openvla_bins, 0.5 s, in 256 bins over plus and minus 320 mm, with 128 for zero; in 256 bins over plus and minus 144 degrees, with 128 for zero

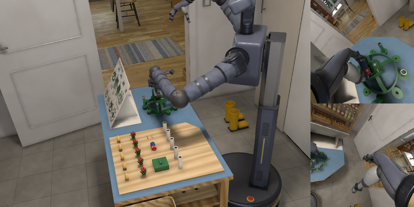R 156 -522 2056, 8 84 54, -93 -13 35, 96, tips 15 -12 123, 21 106 124, 4 106 125, -13 107 122, -28 104 102. L 16 -76 2055, 8 84 54, 14 52 -84, 44, tips 15 -17 124, 23 -76 125, 6 -75 125, -10 -42 56, -22 -42 51. Base. Camera 1161, -8 -84 -54

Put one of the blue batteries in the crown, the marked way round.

128 128 128 128 128 128 255 128 128 128 128 128 128 128 128 128 128 128 128 128 128 128 127 137 133 128 127 128 76 128 128 128 128 128 128 128 128 128 128 128 128 128 128 128 128 128 128
